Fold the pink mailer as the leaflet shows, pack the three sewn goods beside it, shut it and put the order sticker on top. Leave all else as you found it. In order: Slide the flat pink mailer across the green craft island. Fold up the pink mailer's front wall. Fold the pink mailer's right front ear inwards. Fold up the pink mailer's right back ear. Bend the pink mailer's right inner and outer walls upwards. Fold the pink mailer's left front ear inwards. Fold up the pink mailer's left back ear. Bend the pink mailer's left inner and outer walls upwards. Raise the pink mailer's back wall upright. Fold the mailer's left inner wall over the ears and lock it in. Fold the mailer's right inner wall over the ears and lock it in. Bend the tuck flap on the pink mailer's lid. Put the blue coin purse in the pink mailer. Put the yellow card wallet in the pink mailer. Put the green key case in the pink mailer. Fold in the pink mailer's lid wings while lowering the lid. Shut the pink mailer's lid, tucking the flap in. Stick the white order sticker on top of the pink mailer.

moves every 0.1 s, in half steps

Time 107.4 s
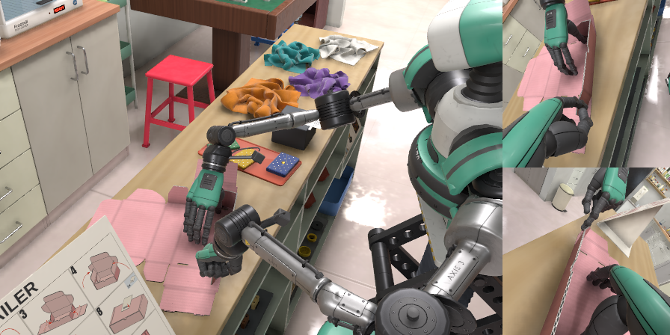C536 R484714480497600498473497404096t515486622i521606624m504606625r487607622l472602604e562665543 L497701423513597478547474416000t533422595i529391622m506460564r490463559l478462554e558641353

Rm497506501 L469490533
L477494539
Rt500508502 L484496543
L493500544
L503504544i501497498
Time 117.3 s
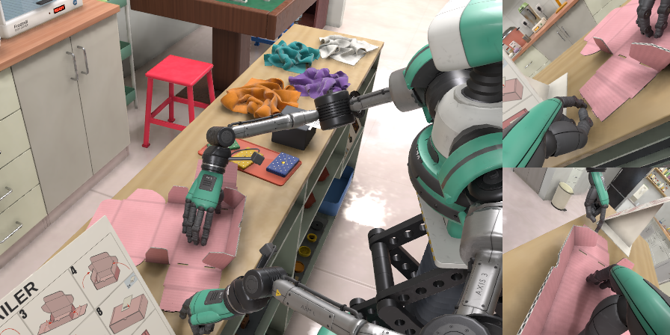C536 R483714479497600498472498404096t515484622i521603625m504608623r487607622l472603603e562665542 L488714406499600501596501473000t533422595i528389621m506460564r490463559l478462554e572643343

Rt500505502i500502499 L497508512
hold
Rt500505502
Li501502501
Rt500505502
Rt500504502 L497508503501500496500
L498512501514502495500i501503501
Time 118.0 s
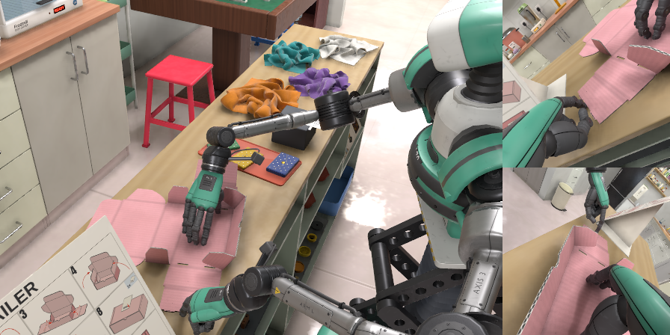C536 R483714479497600498472497404096t515484622i521603625m504608623r487607622l472603603e562665542 L488714407499600501596501473000t533422595i528389621m506460564r490463559l478462554e571642344

L498514499524502494500
Rt500505502 L497514497531502494500i503503502
Rt500508503i500502500m500497502 L496514499533502494500
Rt500510503i500501500 L498514501535502493500
Rt500509503 L499512504533502494500i504501500
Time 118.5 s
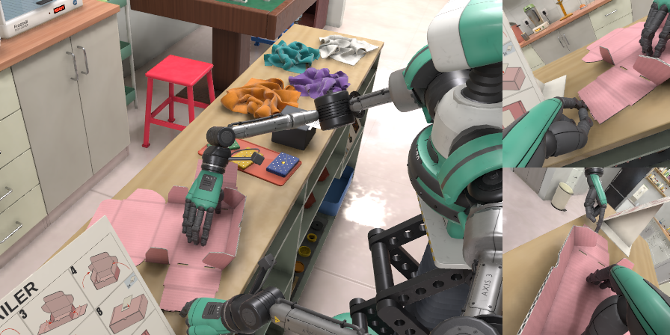C536 R483714479497600498472497404096t515484622i521604625m504608623r487607622l472603603e562665542 L488715407502596527596506473000t533422595i527389622m506460564r490463559l478462554e574641341

Rt500507503 L498504508529500499500i504502501
Rt500506502i500501500m500498502 L499496512526500505500i504502500
L500490516523498508500i505502500
Rt500505502 L499490520520498509500
L500490525516496508500i506502500
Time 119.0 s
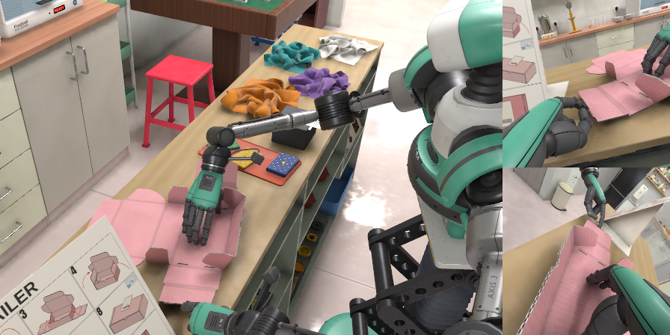C536 R483714479497600498472497404096t515484622i521604625m504608623r487607622l472603603e562665543 L489714410497588547596516478000t533422595i530391622m506460564r490463559l478462554e577641340

L500490525513496507500
L500488525507498504500
L500484523504500501500
L497470518501500498500i501500500
L496460514499500496500i500499499
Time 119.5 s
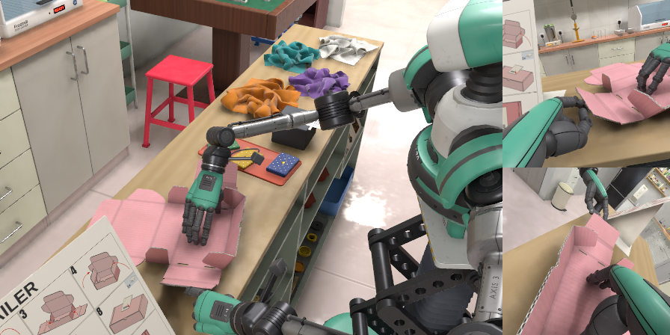C536 R483714479498600498472497404096t515484622i521604625m504608623r487607622l472603603e562665543 L489710415492585553596521481000t533422595i532392622m506460564r490463559l478462554e578641340

Rt500504502i500502500 L496456515500500492500
L498458522501500488500i499498499
L498468531503502482500
Rt500507502 L497480536504502478500i499498500
Rt500511503i500497501m500496502 L498500541506502479500i499498500
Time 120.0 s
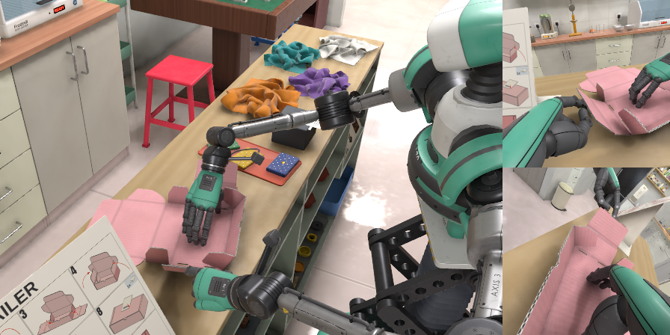C536 R483714479497600498472498404096t515484622i521605624m504608623r487607622l472603603e562665542 L490699421503584554598509481000t533422595i530391621m506460564r490463559l478462554e577639340

Rt500516504i500495502m500495502 L498516539505500483500i499499500
Rt500520505i500493502m500494502 L499528537505500487500e475514516
Rt500518505i500495502 L499532537502500492500e475512516
Rt500514504i500497501m500495502 L498526539494500498500
Rt500511503i500499500m500496502 L501516544485502502500t499500500i501501500
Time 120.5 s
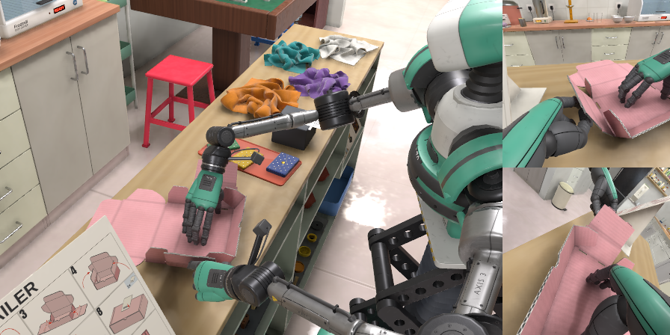C536 R483714480498600499472498404096t515485622i521603625m504609623r487607622l472603603e562665542 L491703430510582556598500481000t533422594i528389621m506460564r490463559l478462554e570643344

Rt500508503i500501500 L500502546474502504500
Rt500507502m500497502 L499494543467500506500
Rt500506502i500501500 L497492534471500507500
Rt500505502i500501500 L497494520478500505500
Ri500502500 L494498492i502500500
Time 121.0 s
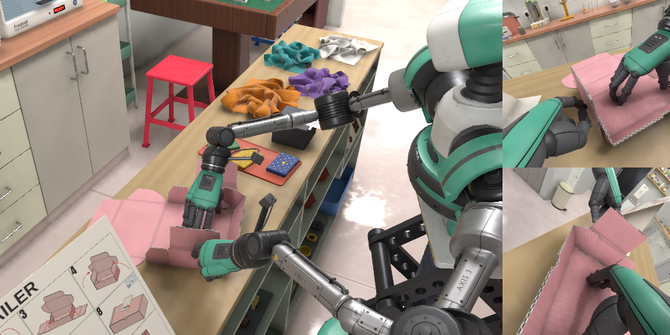C536 R483714480498600498472498404096t515484622i521604625m504609623r487607622l472603603e562665542 L492703438506593536598501481000t532422595i528391621m506460564r490463559l478462554e564645349

L489502462496502501500
L486502428
Rt500505502m500498502 L485494409498502499500
L483480407498510499500i500499500
Rt500509503i500499501m500497502 L480468418496522499500
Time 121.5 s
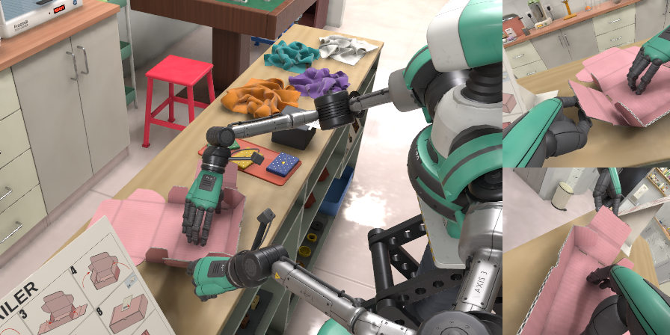C536 R483714479498600498472498404096t515484622i521605624m504609623r487607622l472603603e562665542 L490701422507594533598501478000t532422595i530390621m506460564r490463559l478462554e571640343

Rt500513504i500496502m500495503 L474458433496530501500i499500500
Rt500515505i500495502 L470452451496532501500
L466450472496534501500
Rt500511503i500499500m500495502 L461448492494536500500
Rt500508503i501500500m500496502 L458448510493536502500
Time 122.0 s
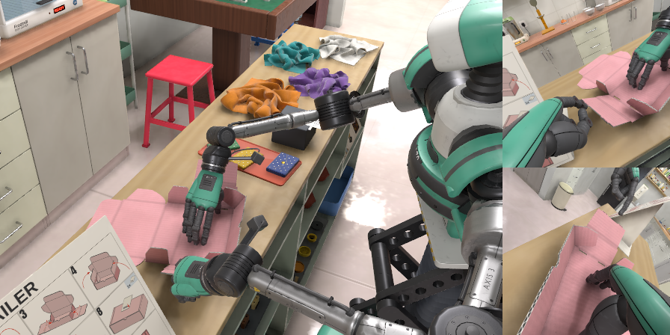C536 R483714480498600498472498404096t515485622i521602625m504609624r487607622l472603603e562665543 L484688410513596526588501452000t532422595i529391621m506460564r490463559l478462554e570636343

Rt500507502i500501500 L458452518495534503500
Rt500506502i500502499m500497502 L462462519496528501500e455496530
Rt500506502i500502499 L471476515496520499500
Rt500505502 L481490508498510499500
Ri500502500m500498502
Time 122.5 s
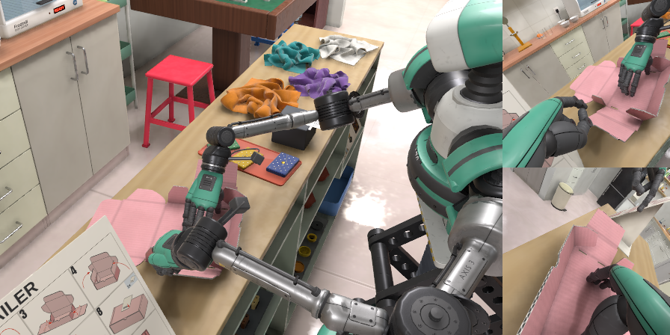C536 R483714479498600498472497404096t515484622i521604624m504609623r487607622l472603603e562665543 L478678414517597520575500434000t532422595i529391621m506460564r490463559l478462554e560636349

Rt500505502 L494504498
hold
Rt500509503i500498501m500497502
Rt500510503m500496502 Lt500508510i499500501m500501506
Lt497533527i498502502m499498528r500499501
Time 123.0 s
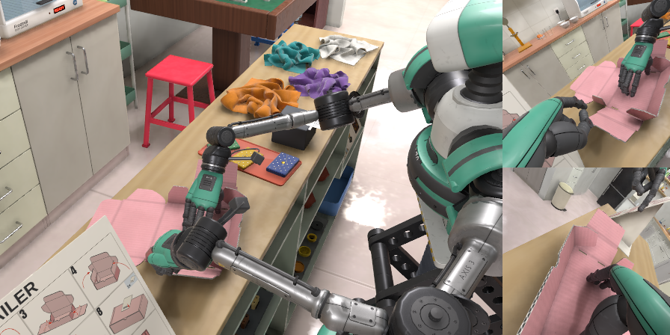C536 R483714480497600498472498404096t515485622i521605625m504609623r487607622l472603603e562665543 L478678414517597520575501434000t532426600i528390622m506461568r490463559l478462554e560636349

Lt490562531i496504503m500470554r500499503l501500502
Lt487571519i496504502m501446552r500498506l501499503
Lt487555504m501438530l501500503
Lt491534496m501464509
Lm500481500l500500502
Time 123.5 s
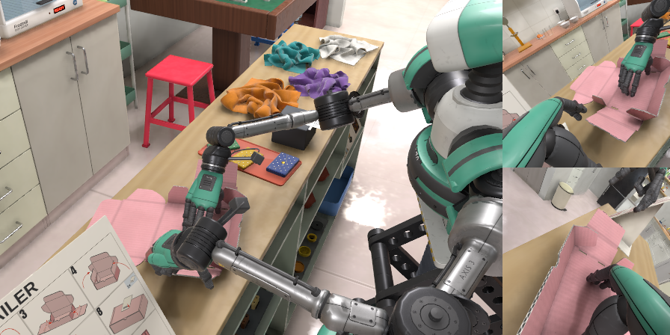C536 R483714480498600498472498404096t515484622i521605625m504609623r487607622l472603603e562665543 L478678414517597520575501434093t517505625i524395624m506401626r490461564l479462558e561636349

Lm500493499r500499501
Lt499499500i500501501m500497499r500499502
L490504506499504502500t500491501i500510501m500506499r500499501
Rt500509503m500496502 L486504515497510505500t500486501i500515501m500511500
Rt500508503 L478506529496518509500t500487500i500512500m500512500
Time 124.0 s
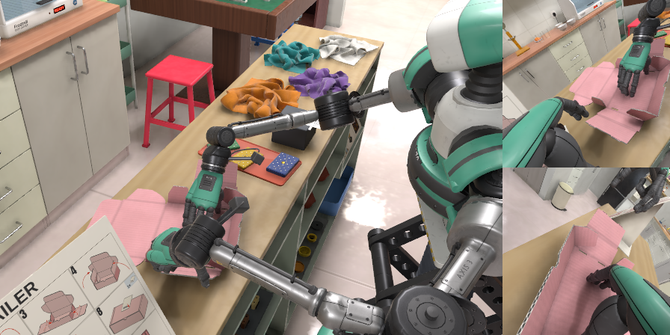C536 R483714479498600498472498404096t515484622i521605625m504609623r487607622l472603603e562665543 L477679415515597519573502432085t515502625i524405626m506401625r490460566l478462559e560636350

Rm500497502 L471508540492526514500t500489500i500510500m500512500
Rt500507502 L467510547492530516500t500488500i500512500m500512500
Rt500506502i501500500 L467508547491532518500t500485500i500512500m500512500
L469508548493532519500t500488500i500511500m500512500
Rt500507502 L469508546493532519500t500490500i500511500m500512500
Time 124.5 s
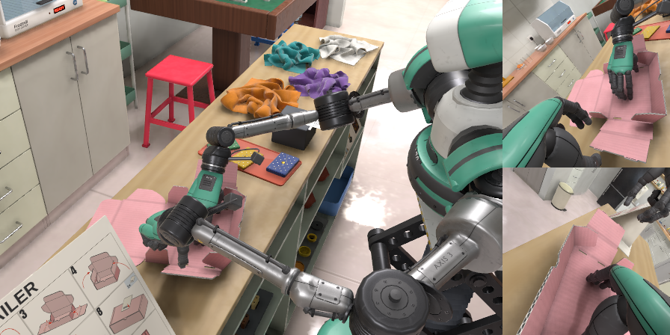C536 R483714479498600498472498404096t515484622i521604625m504608623r487607622l472603603e562665543 L470680425504599509553506416046t515482625i524422626m506420625r490460566l479462559e551639359

L467510547491532518500t500497500i500505500m500511500
L467510547491532518500t500498500i500505500m500505500
Rt500508503 L469510548491530518500t500501500i500501500m500501500
Rt500510503i500499500 L469510546492530516500t500492498i500506499m500503499r500500499l500499500
Rm500496502 L470512544492532516500t500498500i500501500m500502500r500500501e473496549
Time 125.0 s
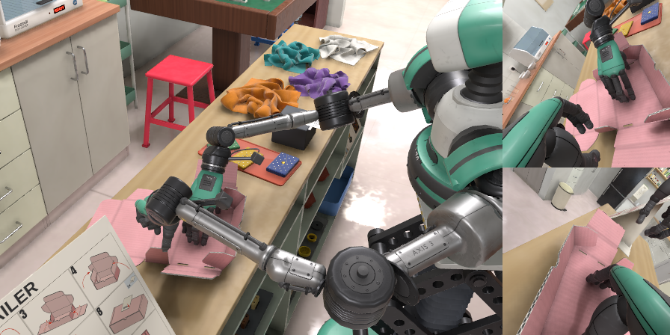C536 R483714479498600498472498404096t515484622i521603625m504609623r487607622l472603603e562665543 L462681438489599502524505403029t515475624i524432625m506430625r490460565l478461559e543640371

L470514544493532519500t500493499i500504499m500504499r500500499
Rt500509503m500497502 L470522542493532519500t501487497i499506498m500507498r500500497l501500498
L474534537492530516500t500501500i500499500m500499500r500500501l501500500
L480548530493524513500i500496501r500500501
Rt500508503i500502500 L484560521496514507500r500500502
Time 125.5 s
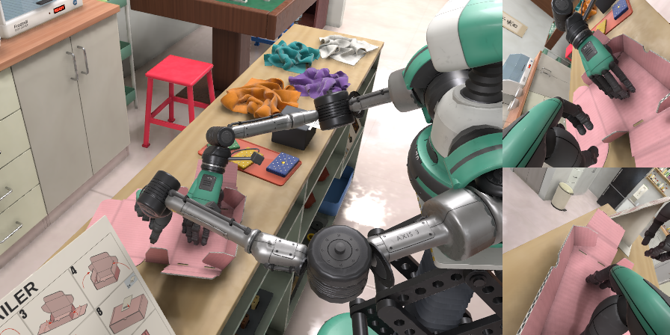C536 R483714479498600498472498404096t515484622i521602625m504608623r487607622l472603603e562665542 L457687447475597501500501400025t515472623i523433625m506432625r490460566l479461559e538641383

Rt500507502 L489570512l500500501
Rt500506502i500502499 L492574506
Rt500505502m500498502 L495568505
L495554503
Rt500504502i500501500 L496534501499500502500
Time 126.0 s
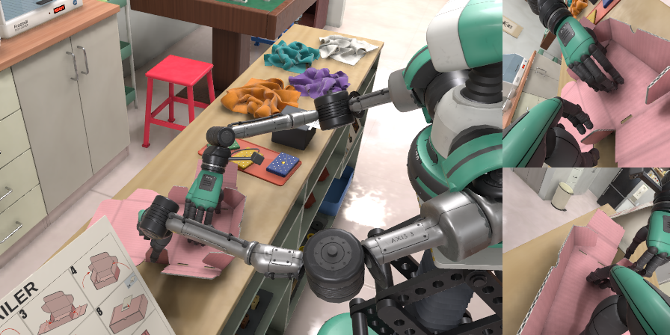C536 R483714479498600498472498404096t515484622i521605624m504608623r487607622l472603603e562665543 L456703449474597501498500400029t515475624i523431625m506431625r490460566l479461560e538648388

Rt500507502i500500501m500497502
Rt500511503i500497501m500496502 L496506499500500500500
Rt500513504i500496501
Rt500516504i500495501m500495502 Lt500496500i500505500m500504500
hold
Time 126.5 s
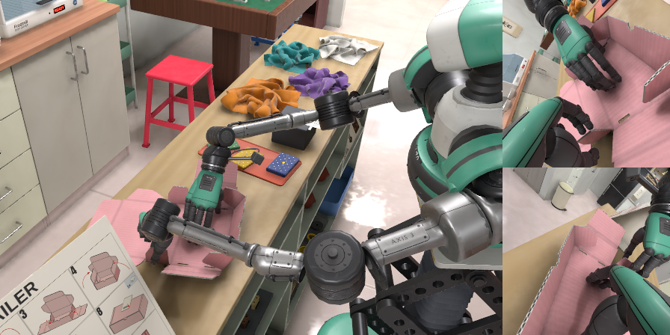C536 R483714480498600499472498404096t515485622i521603625m504609623r487607622l472603603e562665543 L456704448474596501498500400026t515473624i524433625m506433625r490460566l479461560e538649388

Rt500512503i500499500m500495502 Li500505500m500504500
Rt500509503m500496502 Lt500497500i500505500m500504500
Rt500508502i500501500 Lt500497500i500505500m500504500
Rt500507502i500501500m500497502 Li500505500m500504500
Rt500506502i500502500 Lt500497500i500505500m500504500
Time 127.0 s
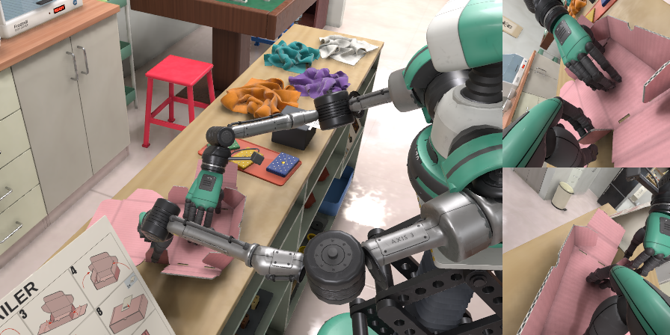C536 R483714480498600499472498404096t515484622i521603625m504609623r487607622l472603603e561665542 L456704448474596501498500400014t515469624i524441625m506439625r490460566l479461560e538649388

Rt500505502 Lt500497500i500505500m500504500
Lt500497500i500505500m500505500
Rt500507502 Lt499497500i500506500m500505500
Rt500512504i500497501m500496503 Lt499497500m500505500
Rt500510503m500496502 Lt500496500m500505500
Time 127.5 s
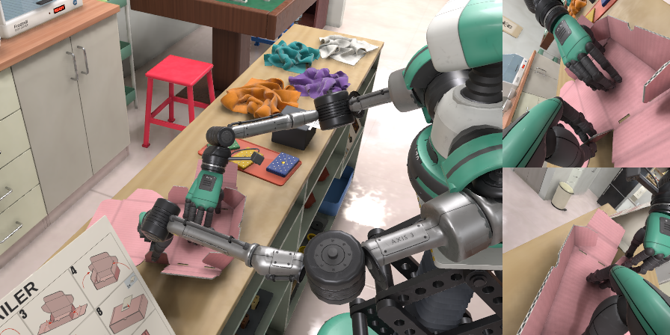C536 R483714480498600498472498404096t515484622i521604625m504609623r487607622l472603603e562665543 L456704448474596501498500400004t515465624i524447626m506445625r490460566l479461560e538649388

Ri500498500 Lt501500500i500502499m501500500
Rt500509503i500499500 Lt501487496i498508497m500505497r500500498l500500499
Rt500508502m500497502 Lt503475489i496514494m499510493r500500497l500500497
Rt500507502i500501500 Lt504468484i495518492m498514492l501500497
Rt500506502 L496504501499500502500i495518491r500500497
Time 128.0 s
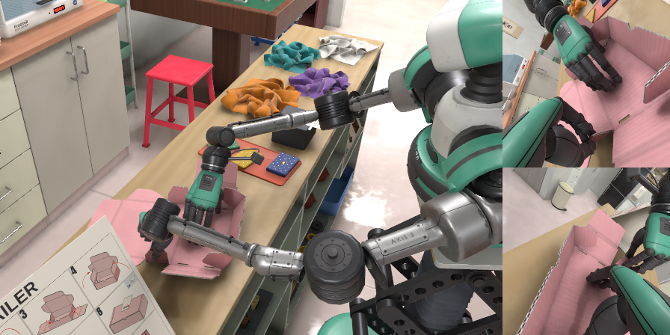C536 R483714480498600499472498404096t515484622i521605624m504609623r487607622l472603603e562665542 L456704449473596501498501400000t515462623i523449626m508448624r490460563l479461557e538649388

Rt500508502i500499500 L499502502501500504500t504470485i495519491r500500497l501499498
Rt500513504i500496501m500495502 L506500502500500508500m496514492l501500498e508496469
Rt500518505i500494502m500494503 L512498503499500512500r500500497l500500498
Rt500520505i500493502m500493503 L516498500500500516500l500500498
Rt500515504i500496501m500494502 L521498499499500518500
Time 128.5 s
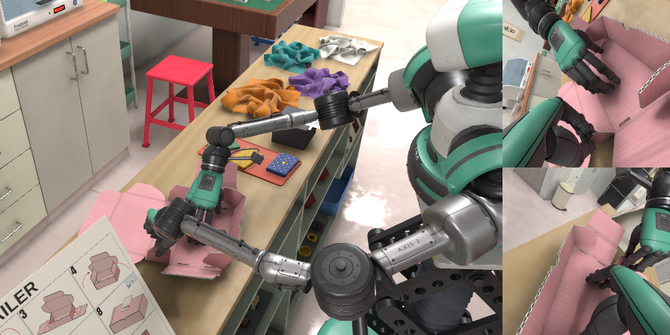C536 R483714480498600498473498404096t515486622i521602625m505609623r487607622l472603603e562665543 L459703449463593501498500400000t515462623i524450626m507449624r490460559l479460554e541649381

Rt500511503i500499500m500495502 L523498498499500518500r500499497l500499498
Rt500508503i500501500m499495502 L523500500502500517500
Rt501507502i499501500m498496502 L523502500502500517500
Rt501506502i499501500 L525502500501502519500r499499499l500499499
Rt501505502i499502499 L527506499499502518500
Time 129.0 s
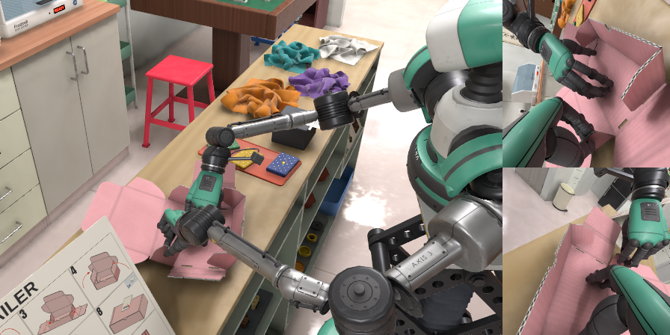C536 R484714479498600498473498404096t515485622i521603625m506610623r487607622l472603603e561665542 L464702449447585501498500400000t514461623i524450626m507449624r490459557l478459552e547650370

Rm498497502 L527510499500502516500
Rt501504501 L522512502501500513500t506470484r500498499
Ri500503499 L514512502
hold
Rt501508503i500501500m498496502 L504510501499502496500
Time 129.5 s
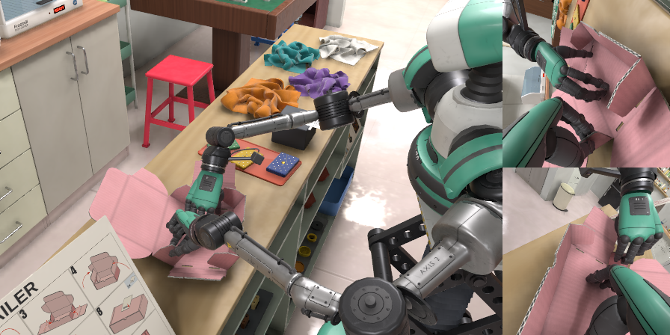C536 R484714479498600498473498404096t514484621i521603625m506610623r487607622l472603603e561665542 L466702449439579501499501400000t514462623i524450625m507449624r490457556l478458551e550650365

Rt501511503i499499500m498495502
Rt501512504
Rt501509503
Rt501508502i499500500m498496502 L508512500498498499500
Rt501506502i500501500 L517516498499496502500
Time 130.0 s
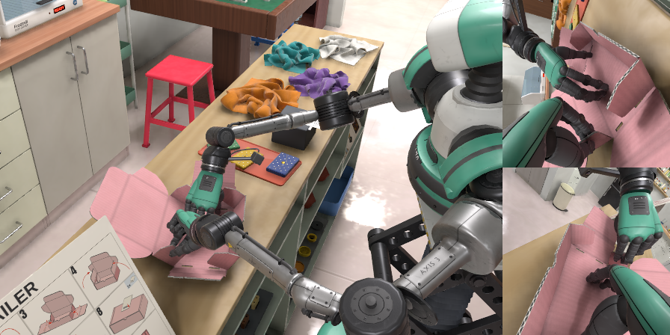C536 R484714479498600499473498404096t514485622i521604625m506610623r487607622l472603603e561665542 L467702448438579501499500400000t514462623i524450625m507449623r490457556l478458551e550650365

Rt501505502 L525518498499494504500
Ri500501500 L528520497498494506500t508469484m498512493l500500499
Rm498497502 L526524496498494508500e519508482
Rt501504501 L525526498499496510500e521512485
L523528498499498512500e524520486
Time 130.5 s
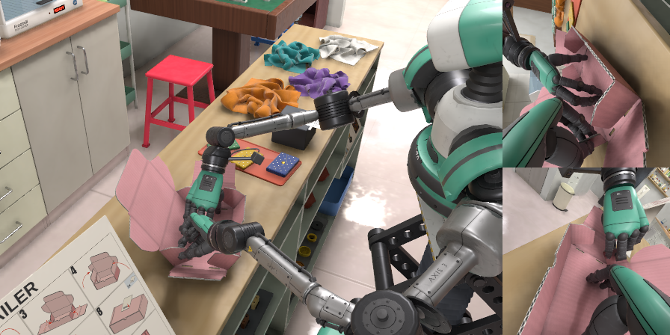C536 R484714479498600499473498404096t514484622i521604625m506610623r487607622l472603603e561665542 L472704448430572498503501400000t512462623i524451625m504450623r490457556l478458551e555652361

Rt501505502 L523532498498498514500t510469484m501511494e528528489
Rt501509503i500499500m498495502 L521534497498498516500
Rt501512504i500498501 L517536498498500516500
Rt501511503 L513534497498500514500
Rt501510503 L509532498497500510500t511469484i494519490m501511495
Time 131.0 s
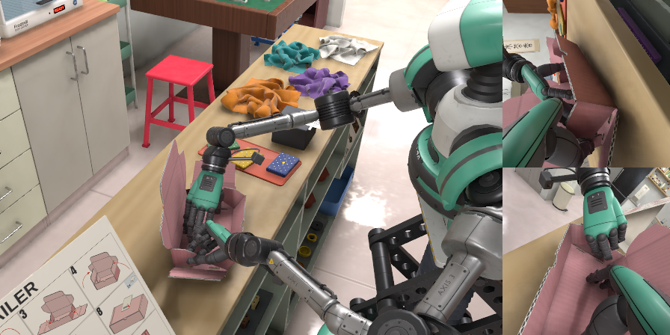C536 R484714479498600499473498404096t514485622i521604625m506610623r487607622l472603603e561665542 L476708448420559498504501400000t512462623i524450625m504449623r490457556l478458551e562660359

Rt501508502i500499500 L504528499499498504500
Rt501507502i499500500m498496502
Rt501506502
Rt501505502i500501500
R494504500501500498500t501510503i500498500m498495502
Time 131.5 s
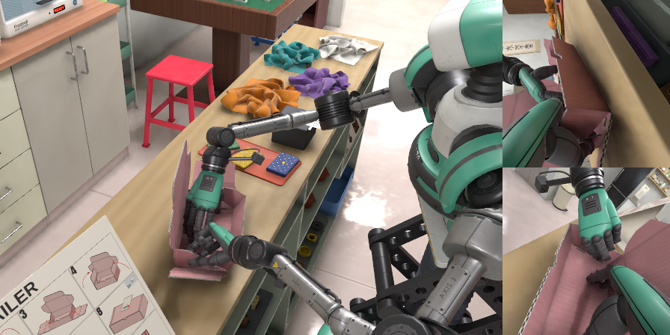C536 R484714479498600499473498404096t514485622i521604625m506610623r487607622l472603603e561665542 L477709448418558497504501400000t512462623i522450625m502449623r490457556l478458551e564662359

R498504501501500496500t501513504i500496501m498494503
R506506502501500496500t501510503i500498501
R516488500503498497500t501504501i500503499m500498501
R521456497503494497500t501501500m501499500 L497512495499500498500
R516424496501494498500t501497500i501505499
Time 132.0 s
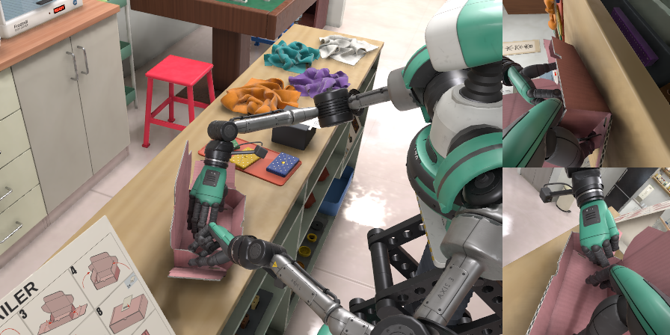C536 R487707479500600500476500403095t515493624i520600626m504605625r487607622l472603603e562664544 L477709448418558497503500400000t513462623i522450625m502450623r490457556l478458551e564662359

R512412501500494500500t500496499i501503499m500499500r500497500l500499500
R511432505495504497500t501493497i500507497m500504499r500502498l500504498
R510460509488516491500t500488494i500511494m500509495r500509495l500507495
R512486509483526485500t500485492i500515491m500511493r500514492l500513491 Lt509469484i495520489
R510492511480530482500t501484491i500517488m500517488r500514491l499515488
